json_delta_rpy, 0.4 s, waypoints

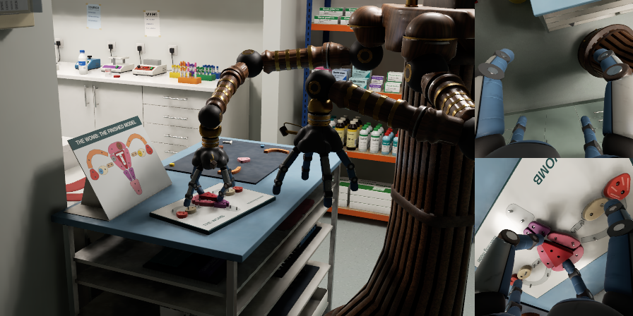R 706 -57 49, 0 0 -100, 68 -73 0, 62, tips 0 -41 179, 126 0 172, 0 41 178, -125 0 172. L 479 432 234, 0 0 -100, -2 -100 0, 195, tips 0 110 179, 110 0 179, 0 -110 179, -110 0 179. Base. Camera 964 1904 774, -17 -94 -29, -98 17 1

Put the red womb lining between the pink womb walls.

{"right": {"position": {"x": -0.1, "y": 0.1, "z": 0.0}, "grip": 0.35, "thumb": {"thumb_x": 0.0, "thumb_y": -2.5, "thumb_z": 0.0}, "index": {"index_x": -0.2, "index_y": 0.0, "index_z": 0.1}, "middle": {"middle_x": 0.0, "middle_y": 2.4, "middle_z": 0.2}, "ring": {"ring_x": -0.1, "ring_y": 0.0, "ring_z": -0.1}}, "left": {"position": {"x": 0.1, "y": -0.4, "z": 0.1}, "rotation": {"roll": 0.0, "pitch": 0.1, "yaw": 0.9}}, "base": {"forward": 0.5, "left": 0.0, "turn_left": 0.0}}
